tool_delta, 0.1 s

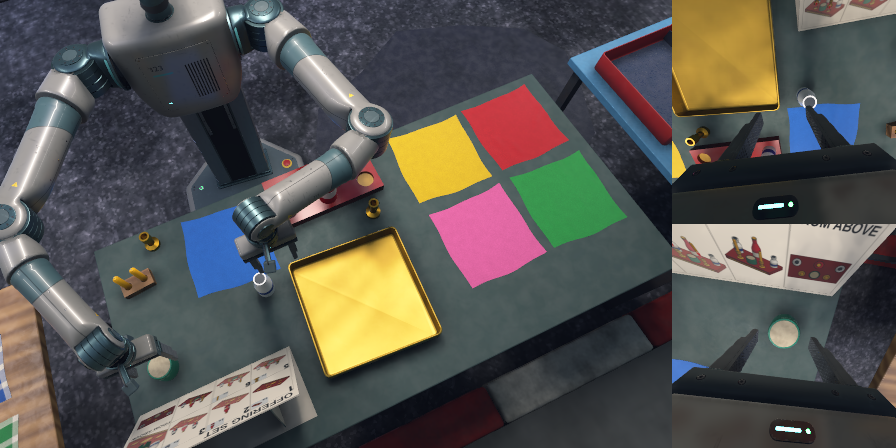R -516 1186 138, 1 100 0, -91 0 -41, 94. L -196 1084 375, 1 100 0, -91 1 -41, 80. Base. Camera 1274, -4 92 40, 100 4 0

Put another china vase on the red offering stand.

R500500500 L496549524500501500500
